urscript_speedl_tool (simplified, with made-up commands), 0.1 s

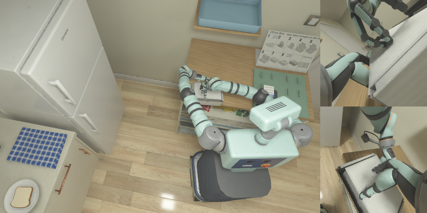R 292 1271 732, -2 98 -20, -25 19 95, 69, tips 13 -1 106, 17 78 107, 3 82 105. L 321 1327 838, 42 90 -6, -90 43 11, 80, tips 13 7 104, 18 -86 105, 3 -86 105. Base. Camera 2250, -1 90 44, 100 1 0

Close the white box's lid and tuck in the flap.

right: speedl(in_tool([0.014, -0.015, -0.028, 0.00, 0.00, 0.00]), a=5)
right: rq_move(7)
right: set_thumb([0.000, 0.000, 0.000])
right: set_index([0.000, 0.000, 0.000])
right: set_middle([0.000, 0.000, 0.000])
left: speedl(in_tool([0.000, 0.000, 0.000, 0.00, 0.00, 0.00]), a=5)
left: rq_move(2)
left: set_thumb([0.000, 0.000, 0.000])
left: set_index([0.000, 0.000, 0.000])
left: set_middle([0.000, 0.000, 0.000])
set_base([0.000, 0.000, 0.00])
